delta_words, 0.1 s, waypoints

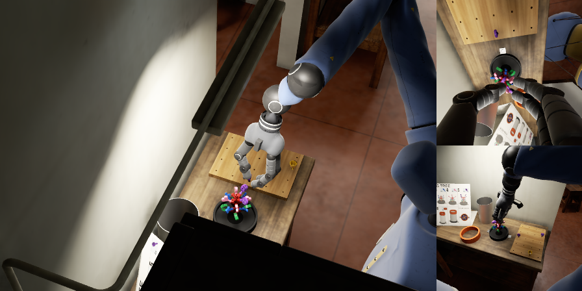R 120 1488 1102, -19 96 -21, 84 5 -54, 11, tips 0 -17 177, 15 16 178, -15 16 178. Camera 1655, 1 78 63, 100 -2 0

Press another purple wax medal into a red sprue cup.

R down 27 away 47 tipnear 16 cw 9 tipright 3t500500500i500500500m500500500
